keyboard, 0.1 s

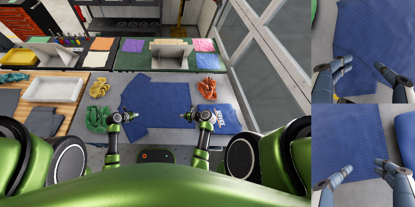R 242 819 313, 1 94 33, 99 3 -11, 49, tips 0 -34 145, 12 32 146, -12 32 146. L -189 830 305, -2 97 24, 90 -8 42, 50, tips 0 34 146, 12 -33 146, -12 -33 146. Base. Head 0 62. Camera 1723, 0 88 47, 100 0 0

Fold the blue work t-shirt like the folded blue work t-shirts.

R> d7 f6 s5 k2 e1 L> d7 f7 s13 k2 q2
